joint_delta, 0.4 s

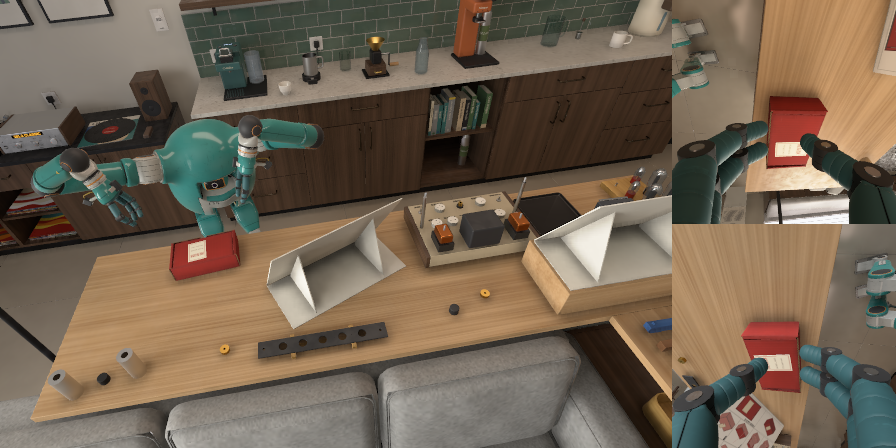R joints 143 107 -73 112 124 -94 -122, 432 -302 1067, 25 30 -92, -95 27 -17, 30, tips 0 -24 145, 12 23 146, -12 23 147. L joints 130 56 -51 92 -71 98 63, 506 40 1069, 10 -36 -93, 98 -14 16, 30, tips 0 24 146, 12 -23 147, -12 -23 147. Torso joints 325. Base. Camera 1565 -83 1854, -67 29 -68, 45 89 -7

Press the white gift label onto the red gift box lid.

done
